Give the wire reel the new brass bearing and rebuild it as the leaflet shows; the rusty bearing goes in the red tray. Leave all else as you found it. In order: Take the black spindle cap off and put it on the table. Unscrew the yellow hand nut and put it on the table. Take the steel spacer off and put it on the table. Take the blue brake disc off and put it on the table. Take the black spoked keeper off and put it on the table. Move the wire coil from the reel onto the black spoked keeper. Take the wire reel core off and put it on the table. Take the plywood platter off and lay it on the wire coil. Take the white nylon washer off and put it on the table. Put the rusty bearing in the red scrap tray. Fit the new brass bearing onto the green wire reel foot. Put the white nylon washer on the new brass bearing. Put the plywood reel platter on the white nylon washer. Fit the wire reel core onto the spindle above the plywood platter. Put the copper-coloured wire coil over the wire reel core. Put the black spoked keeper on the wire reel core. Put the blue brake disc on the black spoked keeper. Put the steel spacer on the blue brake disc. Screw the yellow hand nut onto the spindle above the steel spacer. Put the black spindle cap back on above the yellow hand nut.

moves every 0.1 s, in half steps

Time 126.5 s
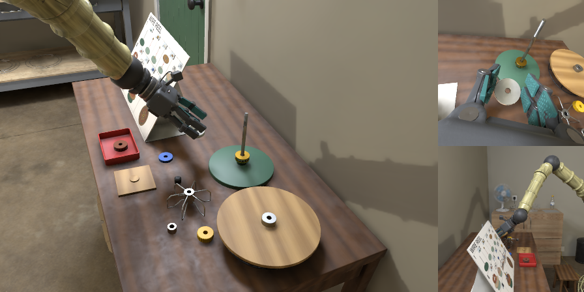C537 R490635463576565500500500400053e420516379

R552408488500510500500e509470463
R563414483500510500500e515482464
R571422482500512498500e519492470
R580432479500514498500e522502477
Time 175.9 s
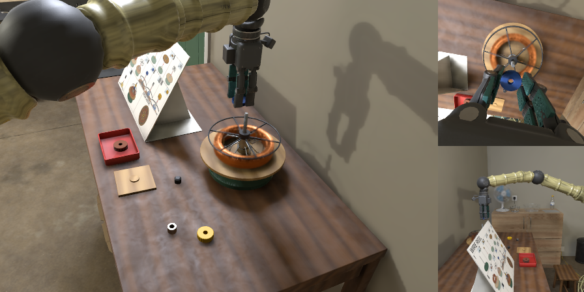C537 R518609454499600500530500404038e452540353

R502516500
R498510500
R498506500
hold
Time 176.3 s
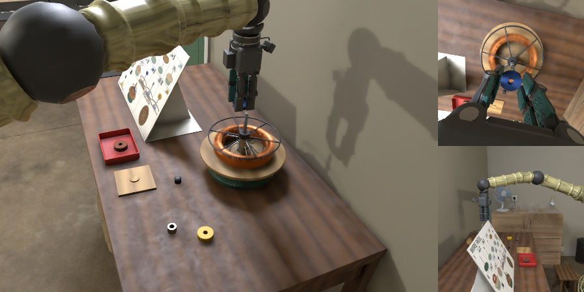C537 R518611454500600500530500404038e453541353

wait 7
R498498502
hold
hold
hold
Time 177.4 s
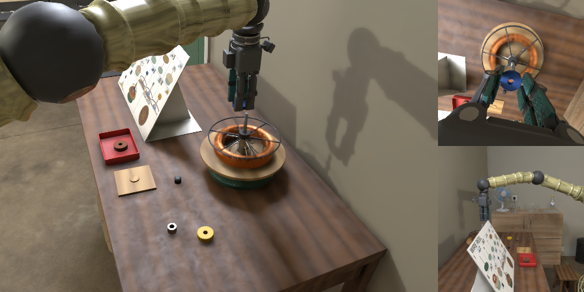C537 R518611454500600500530500404038e453541354

R508506503
R517514507
R519524509
R517530509
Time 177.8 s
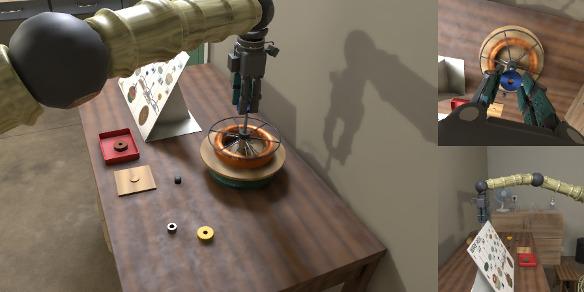C537 R521615455499600500530500404038e453545357

R510524503
R502516500
R498512500
R500510500
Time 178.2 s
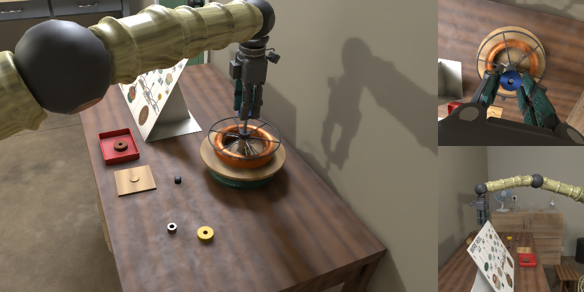C537 R522619456500600500530500404038e453548358

hold
hold
hold
hold
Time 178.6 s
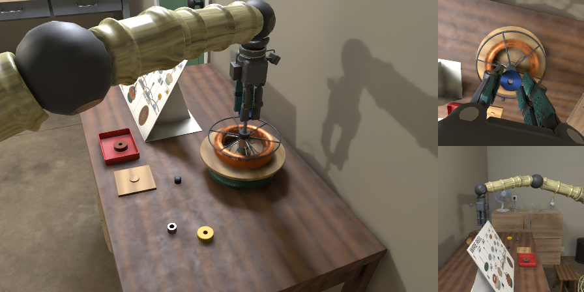C537 R522619456500600500530500404038e453548358

hold
R498516500
R498536500
R500550502
